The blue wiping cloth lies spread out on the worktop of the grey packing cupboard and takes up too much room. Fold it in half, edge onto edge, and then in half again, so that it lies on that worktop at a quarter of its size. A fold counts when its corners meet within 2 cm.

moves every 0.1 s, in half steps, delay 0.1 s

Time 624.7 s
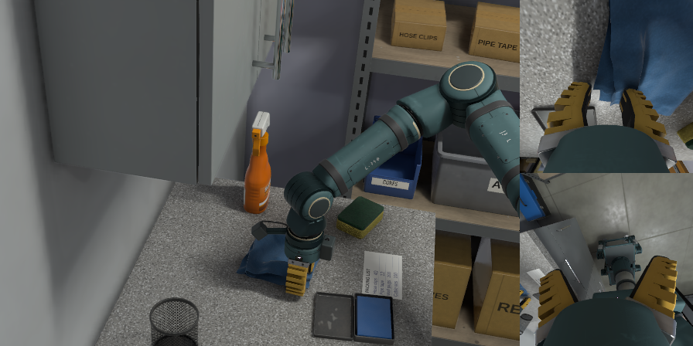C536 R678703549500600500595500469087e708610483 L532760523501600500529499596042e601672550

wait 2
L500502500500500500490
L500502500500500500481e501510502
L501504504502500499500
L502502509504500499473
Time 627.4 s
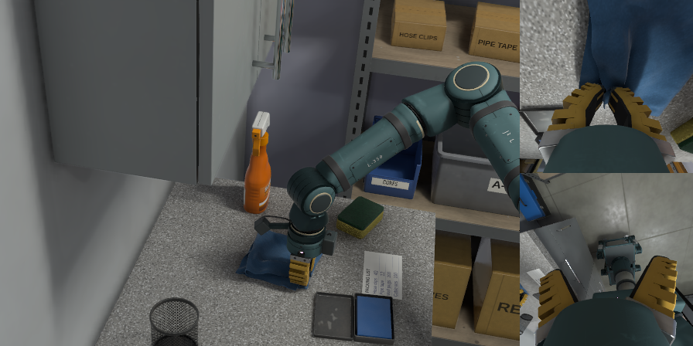C536 R678703549500600500595500469087e708610483 L533760527500600500529500596007e604672550

hold
hold
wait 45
L501502502504500499500
L500502503507500499500
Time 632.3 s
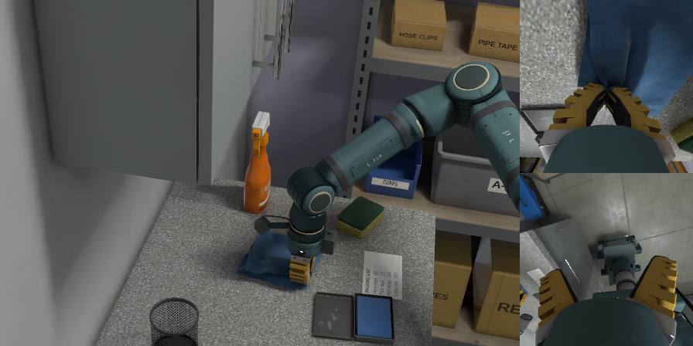C536 R678703549500600500595500469087e708610483 L533760528501600500529500596002e604672550

L500502503507500499500
L500500500506500498500
Le497502500
L500500500
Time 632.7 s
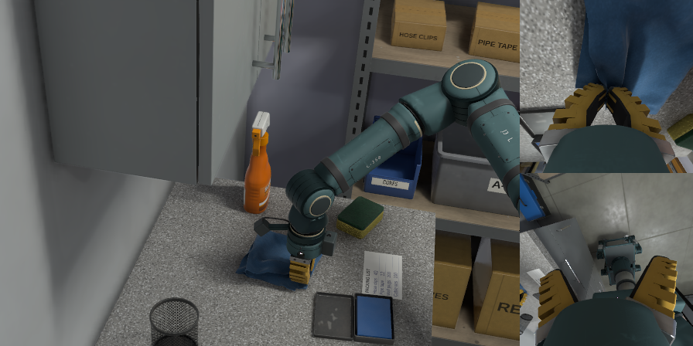C536 R678703549500600500595500469087e708610483 L533760528502600505529495596002e602671550

hold
hold
L500496500504500499500
L499490498510500497500
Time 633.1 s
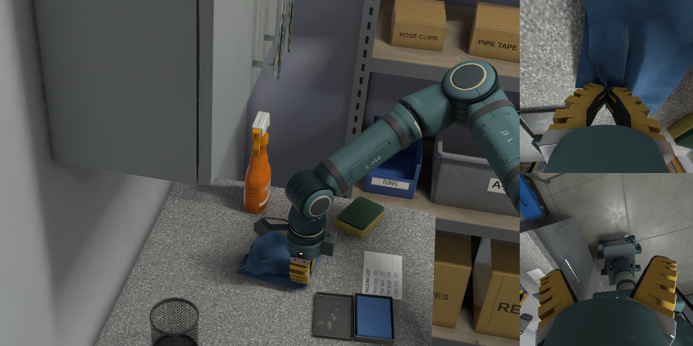C536 R678703549500600500595500469087e708610483 L533760528502600505529494596002e602671550

L496484495519500495500
L496482495522500493500
L496482495521500494500
L496484495518500494500
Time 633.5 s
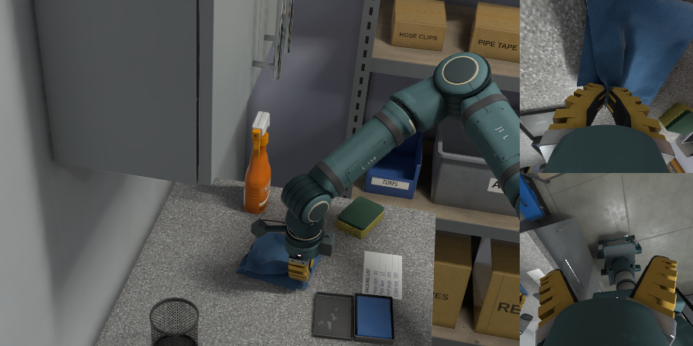C536 R678703549500600500595500469087e708610483 L532757527506598518528481594002e597666547

L496488495512500496500
L498494497509500498500
L500498500504500499500
hold
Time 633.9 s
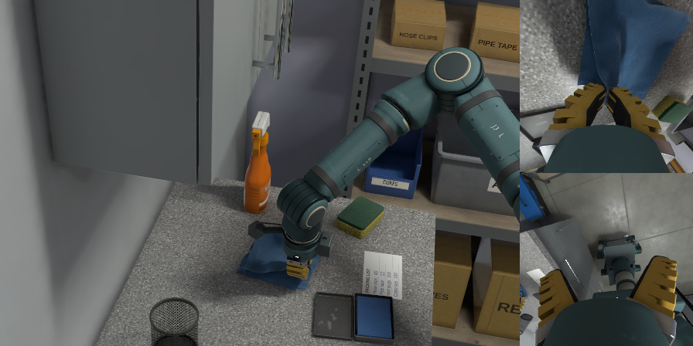C536 R678703549500600500595500469087e708610483 L532755526508596526528472592002e592663545

L500500500
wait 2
L500506500496500501500e508514507
L499512498491500502500
L499516498490500503500
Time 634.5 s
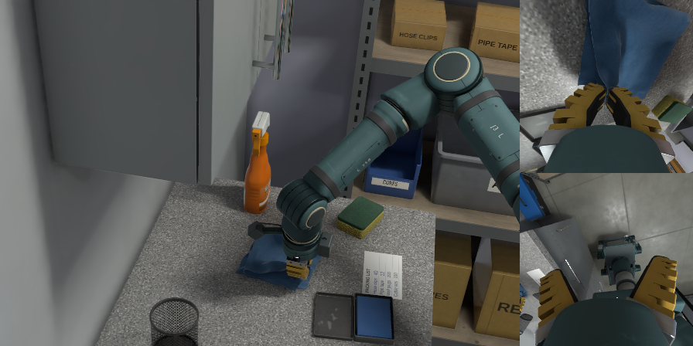C536 R678703549500600500595500469087e708610483 L532755526508596526528473592002e592663545

L497514500488500504516
L500508500490500503500
L500502500492500503532
L500500500
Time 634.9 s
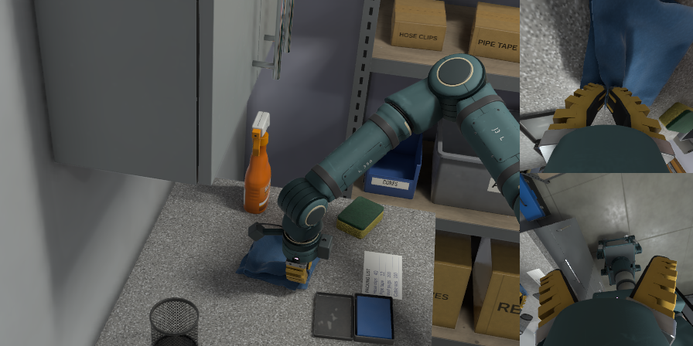C536 R678703549500600500595500469087e708610483 L531758526506598518528481594002e595667547

L500498500
L500494500497500500500
L500488500
L500482500496504501500
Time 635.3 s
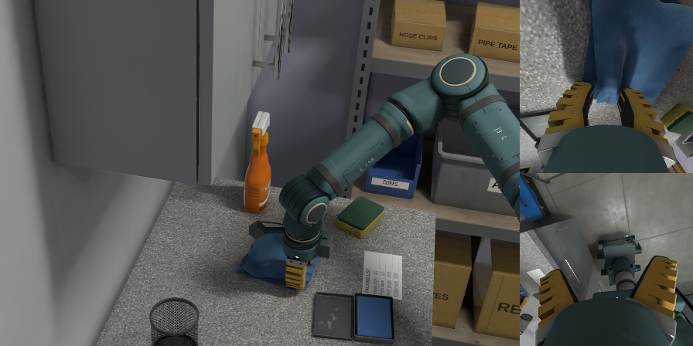C536 R678703549500600500595500469087e708610483 L531757526505599516529483594036e596667547

L500476497496510501500
L499476496496520501500
L499482496497528502500e506496501
L498490497495534504500e508504504
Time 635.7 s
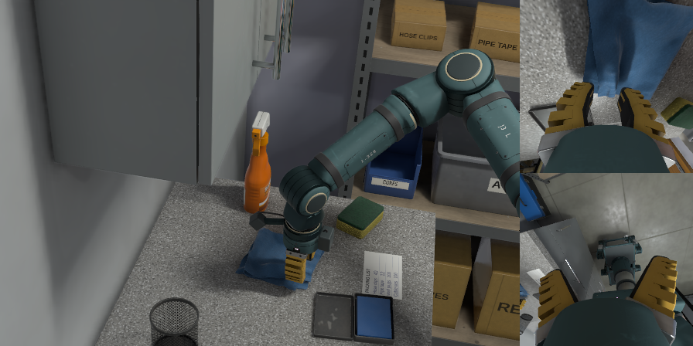C536 R678703549500600500595500469087e708610483 L531753526506599513536486592036e598664547

L499494496495536504500e504504502
L499496496496534501500
L499498496497532502500
L499500496497528502500
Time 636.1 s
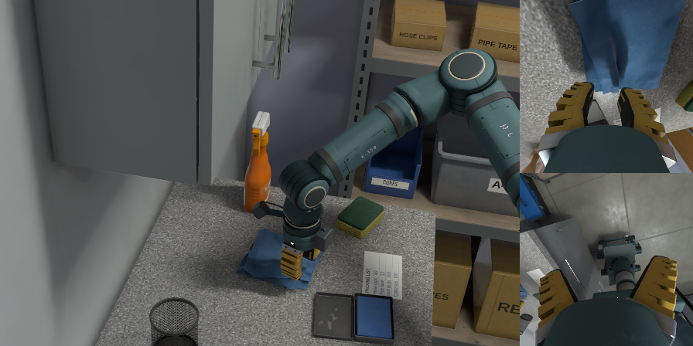C536 R678703549500600500595500469087e708610483 L531751525506599508557490581036e599664547

L502502499498520501500
L500500500500512500500
hold
hold
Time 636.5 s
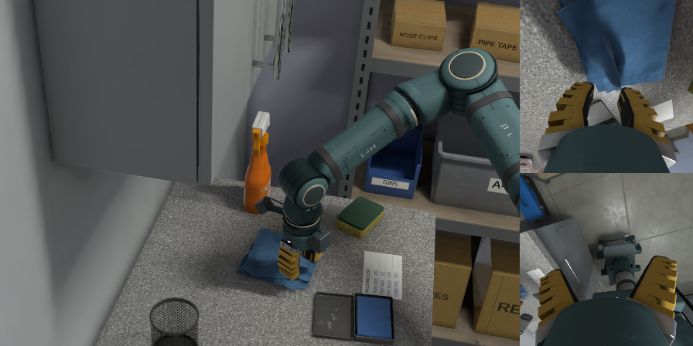C536 R678703549500600500595500469087e708610483 L531751525506600506569491572036e599664547

hold
L502510499e500512503
L502520499e494516502
L502532496502500499500e490522503
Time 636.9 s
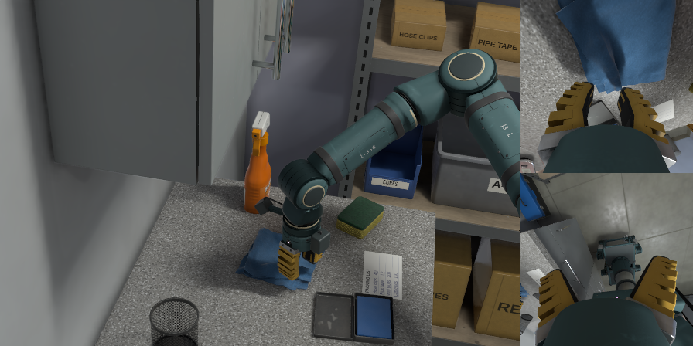C536 R678703549500600500595500469087e708610483 L531753524506600506569491571036e599665547

L500536497e486524501
L503534498e491522502
L503526500e493518501
L502516499500498500500
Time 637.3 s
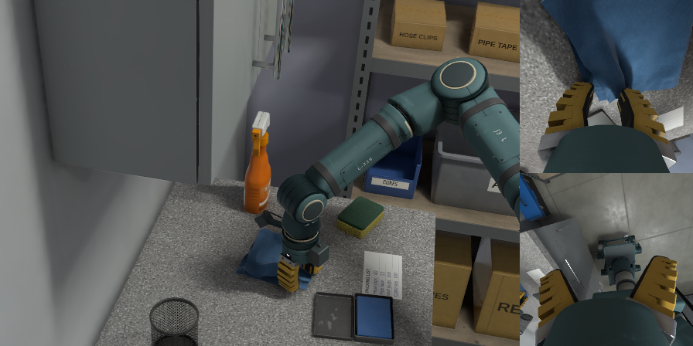C536 R678703549500600500595500469087e708610483 L532759524507599507569490571036e597669548

L500510500500498500496
hold
hold
L500504500500500497490
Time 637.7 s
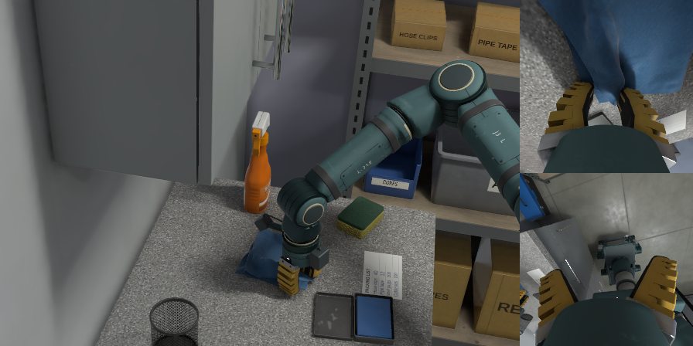C536 R678703549500600500595500469087e708610483 L532761524507600507569490572036e596670548

hold
hold
hold
L501504502500502500490
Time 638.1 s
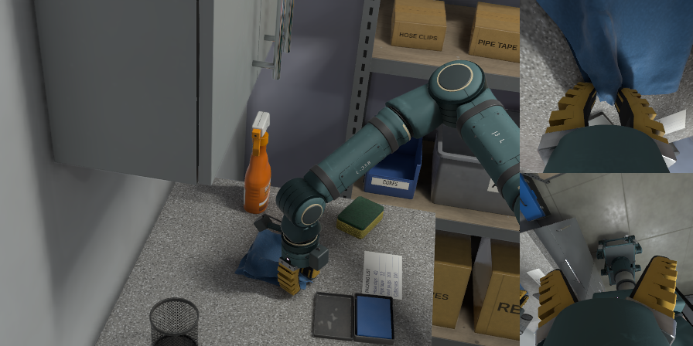C536 R678703549500600500595500469087e708610483 L532761524508599507569489572029e596670548

L502504503502500499490
L504502505502500499490
L505502506502500499490
L507502505502500499494
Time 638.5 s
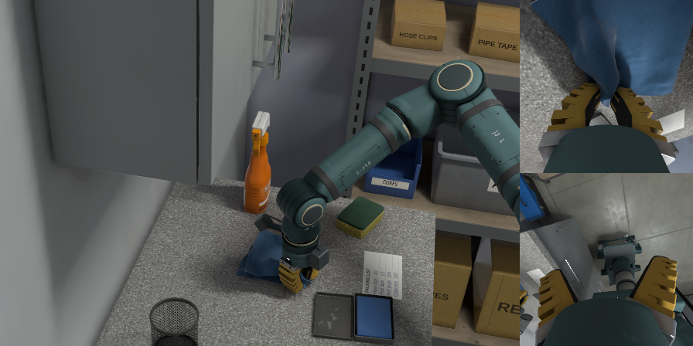C536 R678703549500600500595500469087e708610483 L532761524508599508569489572015e596670548

L507502505503500498500
L505500506
L505500506500500497500
L505500506502500496500
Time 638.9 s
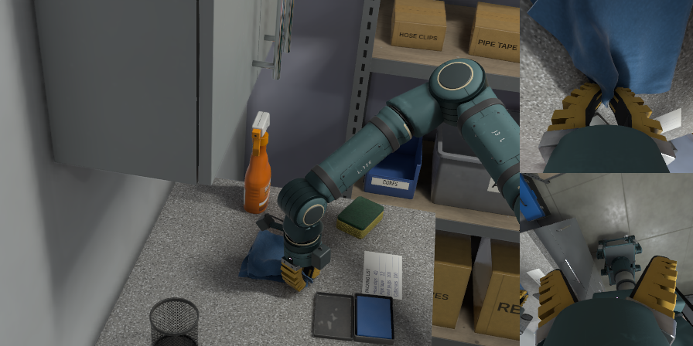C536 R678703549500600500595500469087e708610483 L533761525509599510569487571011e596670548

L502502503502500499496
L501502502502500499509
L500500500500500500500
L500500500
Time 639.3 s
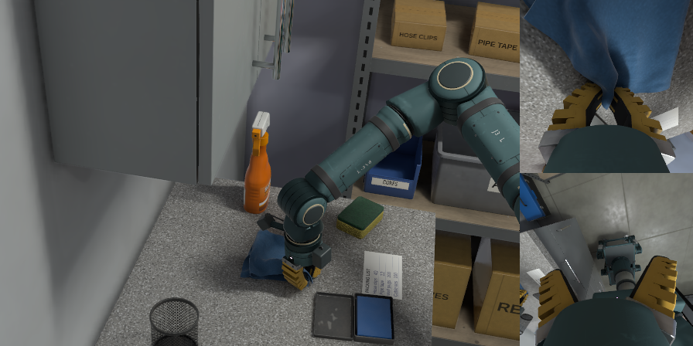C536 R678703549500600500595500469087e708610483 L534761526511599511568485571009e596669548

hold
hold
hold
hold
L500502500502500499493
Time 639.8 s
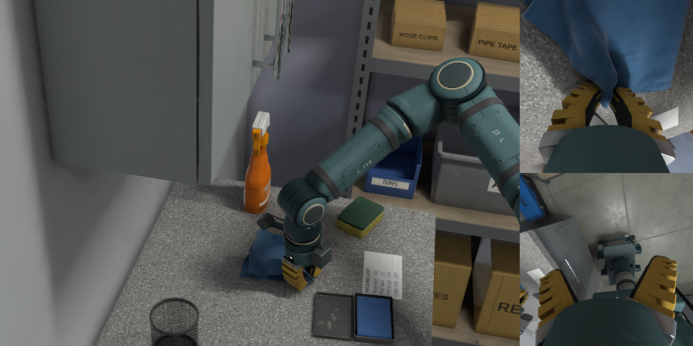C536 R678703549500600500595500469087e708610483 L534761526510599510569485571013e596669548

L501502502502500499493
L502500503505500496493
L504500505505500493495
hold
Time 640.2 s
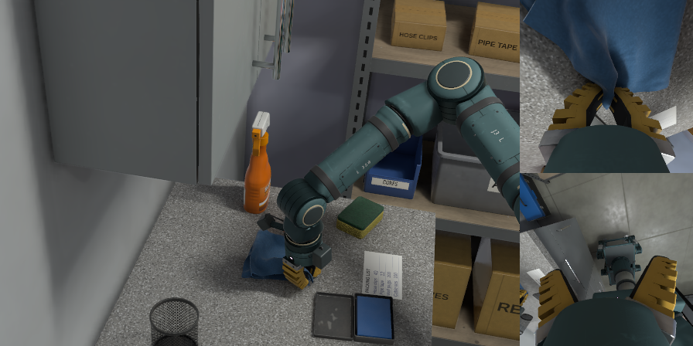C536 R678703549500600500595500469087e708610483 L534761526512598513568482571007e595669547

hold
hold
L500502500500500500490
hold
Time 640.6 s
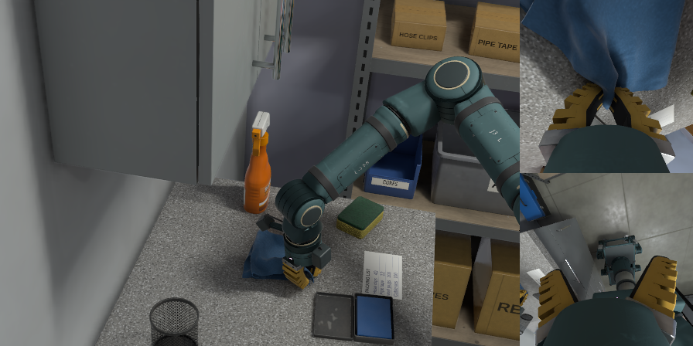C536 R678703549500600500595500469087e708610483 L534761527514598513568481571004e594668547

hold
hold
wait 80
L501498502
L501496502500500500520
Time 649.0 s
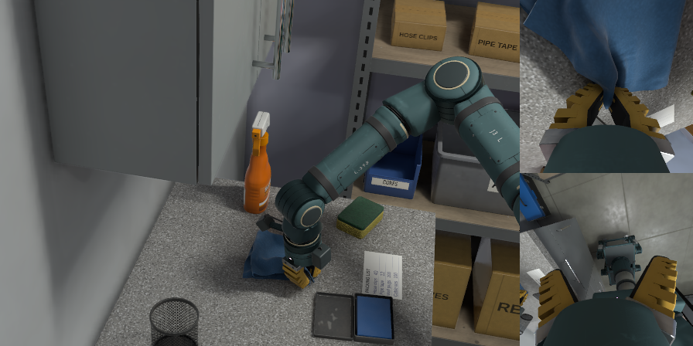C536 R678703549500600500595500469087e708610483 L534761526514598513568481571003e594668547

hold
hold
hold
hold
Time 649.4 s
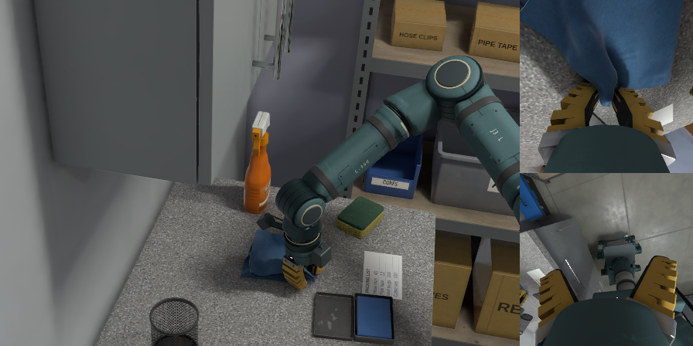C536 R678703549500600500595500469087e708610483 L534760527514598513568481571022e594668547

hold
hold
L500500500500500500497
L500498500
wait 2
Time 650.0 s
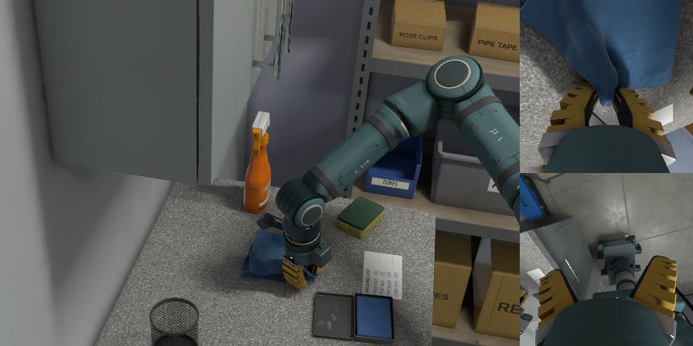C536 R678703549500600500595500469087e708610483 L534760527514598513568481571022e594668547

L500498500
Le505506503
hold
hold
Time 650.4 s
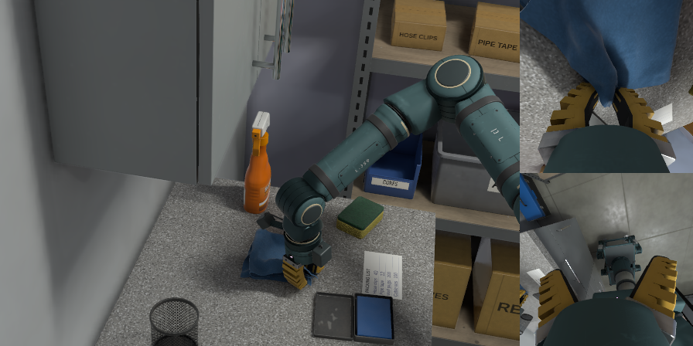C536 R678703549500600500595500469087e708610483 L534760527514598513568481571022e594668547

hold
L499496498
L499492498
L499488498
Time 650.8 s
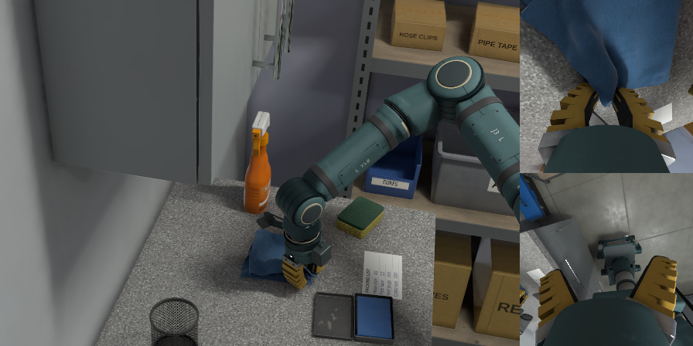C536 R678703549500600500595500469087e708610483 L534759526514598513568481571022e595668547

L499488498
L498484497
L498482497
L498480497
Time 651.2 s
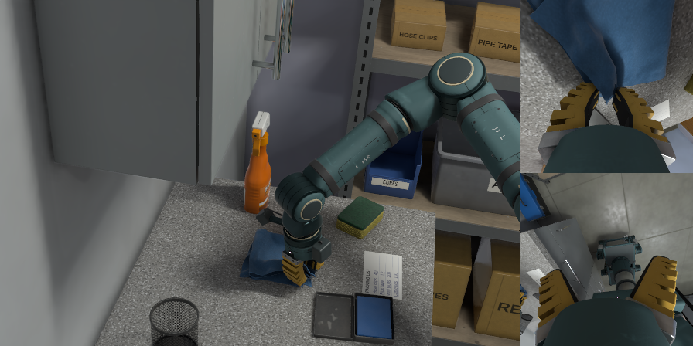C536 R678703549500600500595500469087e708610483 L534756526514598513568481571022e595666547

L498480497
L498480497
L497480500
L497486500
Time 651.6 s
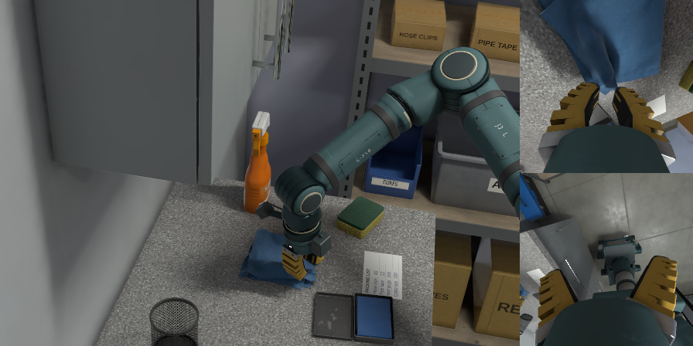C536 R678703549500600500595500469087e708610483 L533752525514598513568481571022e595663546

L499492498
hold
L500498500
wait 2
L496500514498516504500e513508507
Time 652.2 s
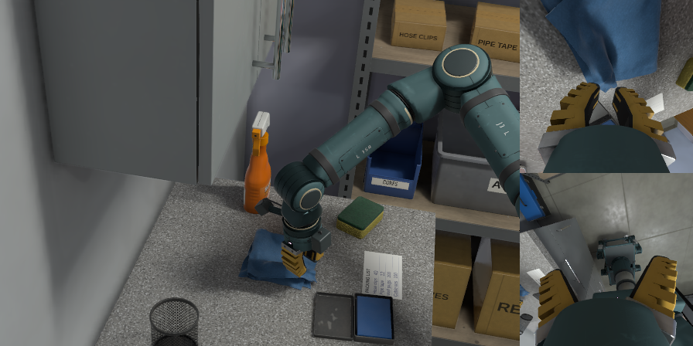C536 R678703549500600500595500469087e708610483 L533750525514598513568481571022e595661546

L492498529496530508500e520512509
L493500536495536509500e523510510
L490500536496538511500e519510508
L490502533497538510500e516512508
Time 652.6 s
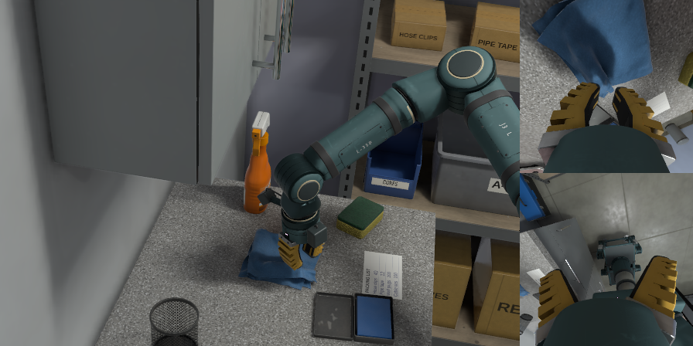C536 R678703549500600500595500469087e708610483 L532750530511599509580485559022e598663547

L492506535496538508500
L492508535495536509500
L492510535496538511500
L492514532496538511500
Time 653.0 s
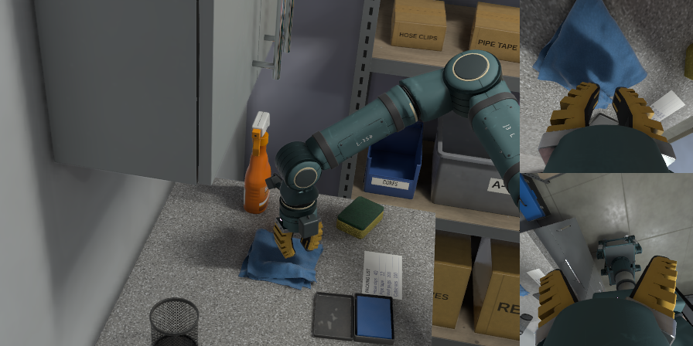C536 R678703549500600500595500469087e708610483 L530751537507600504593492536022e602666549

L494520528496534508500e512526509
L496530524497524505500e506530508
L496540518498514504500e499530506
L496534508e494520502
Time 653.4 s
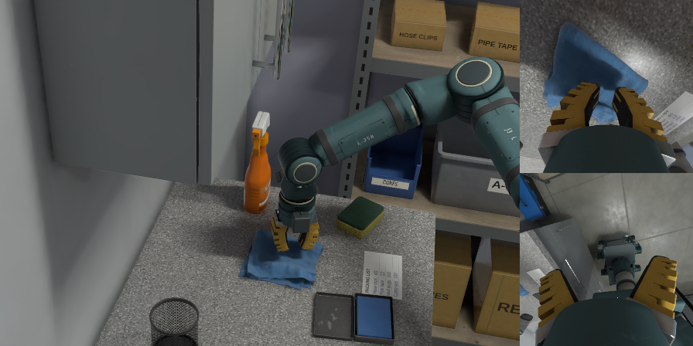C536 R678703549500600500595500469087e708610483 L529755543501600500599499513022e604670550

L497522502e496512501
L498510501e498508501
L501508502
L502506499
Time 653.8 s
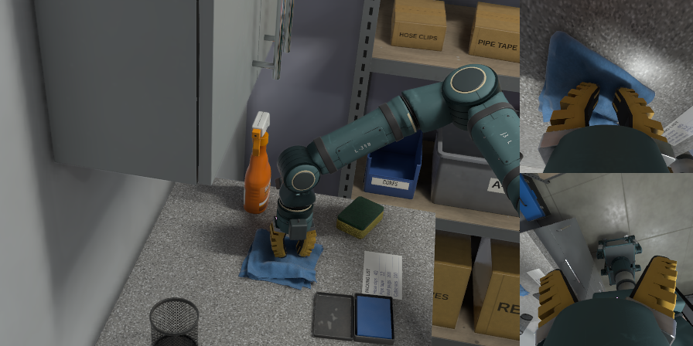C536 R678703549500600500595500469087e708610483 L528761544500600500599500510022e603674551

L500504500
L498504501
L494504502
L491504505
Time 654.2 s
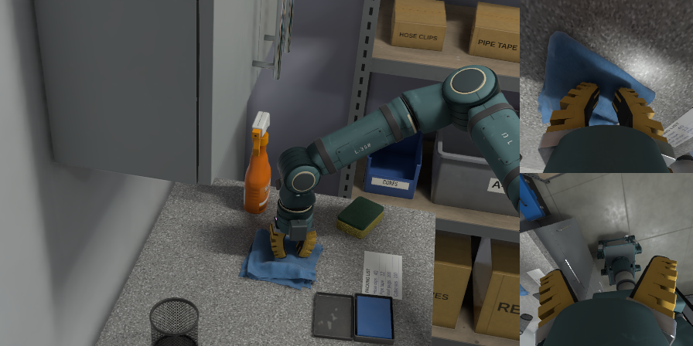C536 R678703549500600500595500469087e708610483 L528761544500600500599500510021e603674551

L488504507
L488504507
L487504506
L485504507
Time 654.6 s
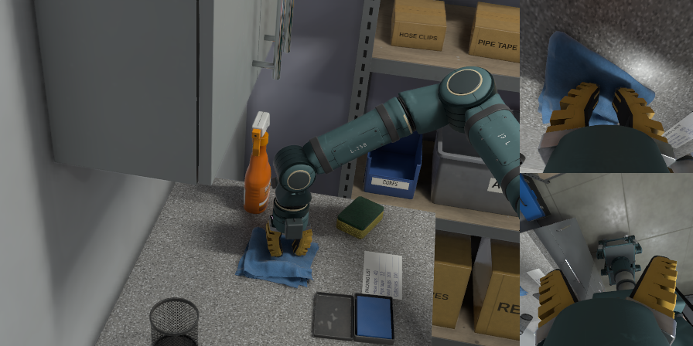C536 R678703549500600500595500469087e708610483 L526761545500600500599500510021e601675550

L485504507
L488504507
L489504506
L492504503
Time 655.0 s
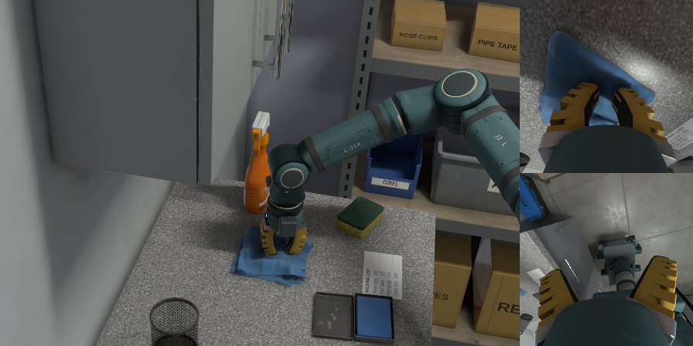C536 R678703549500600500595500469087e708610483 L523761547500600500599500510021e599675550

L494504502
hold
L498502501
L500498500
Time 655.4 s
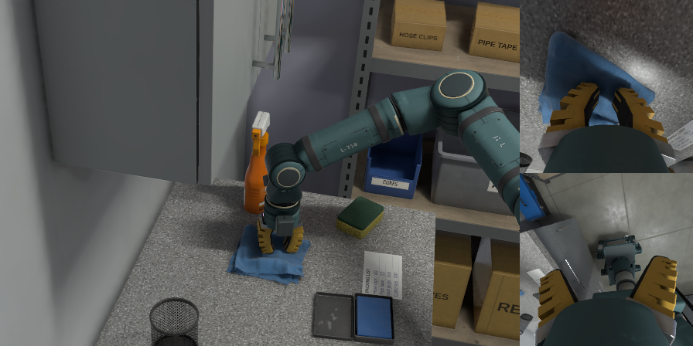C536 R678703549500600500595500469087e708610483 L522761547500600500599500510021e598676550

L500490500
L500480500e506494501
L500470497500500500508
L505466481
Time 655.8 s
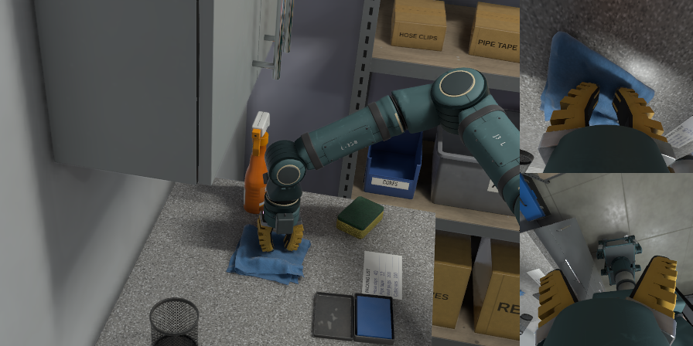C536 R678703549500600500595500469087e708610483 L522759547500600500599500510021e598675550

L507464461
L510472439
L509480424e498474494
L507488428e493484495
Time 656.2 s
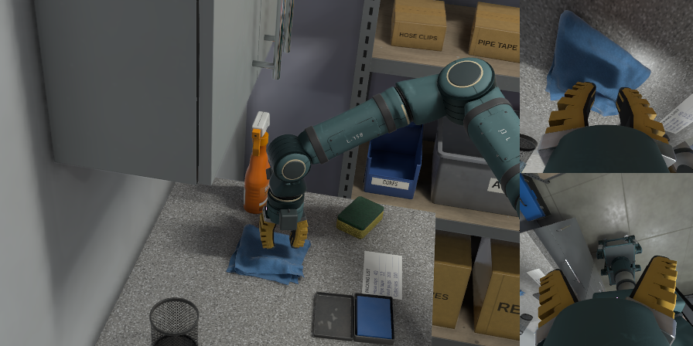C536 R678703549500600500595500469087e708610483 L523752540500600500599500510032e599668549

L505496445e491488495
L502498468e495492497
Le497502500
L500500500
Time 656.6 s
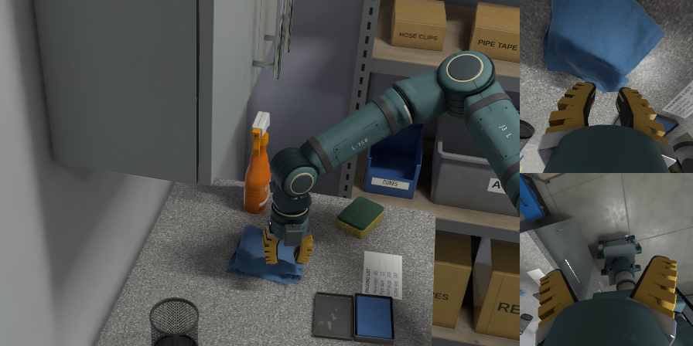C536 R678703549500600500595500469087e708610483 L524751528500600500599500510032e598666548

hold
hold
hold
L502500483494508499500
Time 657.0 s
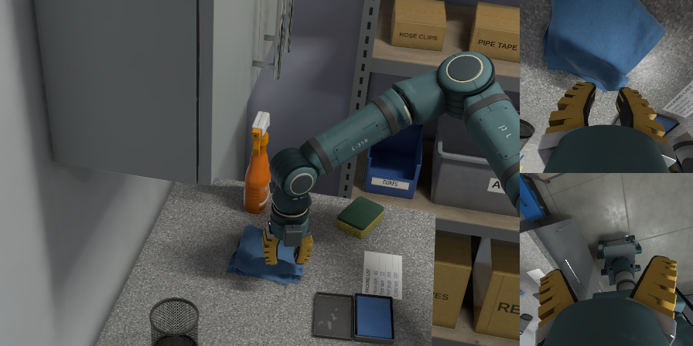C536 R678703549500600500595500469087e708610483 L524751528500600500599500510032e598666548

L502504468489516499500
L498510468492522499500
L494514479497526500500
L492520486500524500500
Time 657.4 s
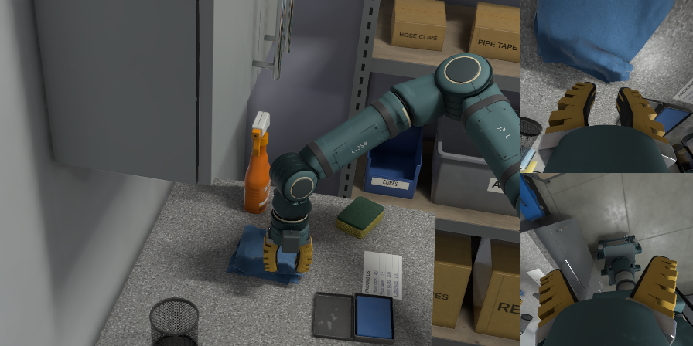C536 R678703549500600500595500469087e708610483 L524752523500600495600499498032e597667548

L493526491500516500500e490516500
L498528497500508500500e495526504
L501528502e498522504
L501524504
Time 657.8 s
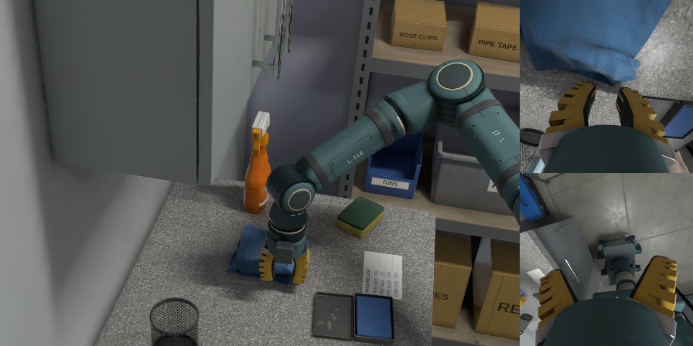C536 R678703549500600500595500469087e708610483 L523757522500600495599499488032e595670548

L500518503
L501510502
L501504502
hold
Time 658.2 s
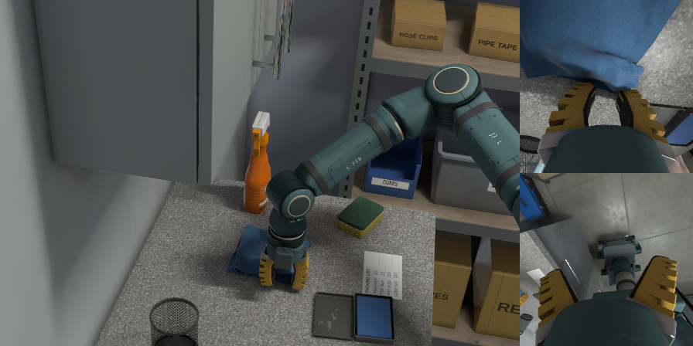C536 R678703549500600500595500469087e708610483 L523761522500600495599499488032e594672548

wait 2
L500502500
L502506499
hold
L500504500
